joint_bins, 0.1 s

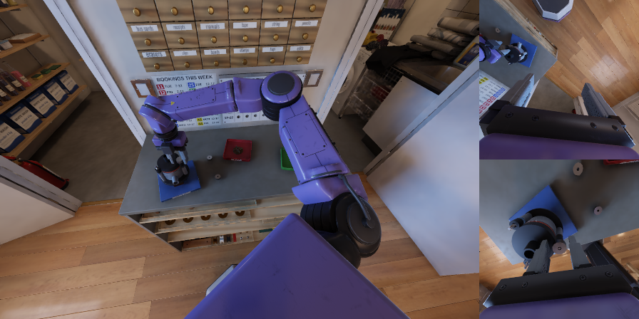R joints 114 27 63 84 86 93 63, 556 -123 159, -1 0 -100, -66 -75 0, 38. L joints 152 -1 14 48 43 -133 61, 540 171 484, 0 0 -100, 0 100 0, 94. Torso joints 779. Base. Head -40 50. Camera 109 -49 630, 49 -41 -77, -64 -77 0

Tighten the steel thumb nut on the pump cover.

128 129 128 129 129 126 83 103 128 128 128 128 128 128 128 255 128 128 128 128 128 128
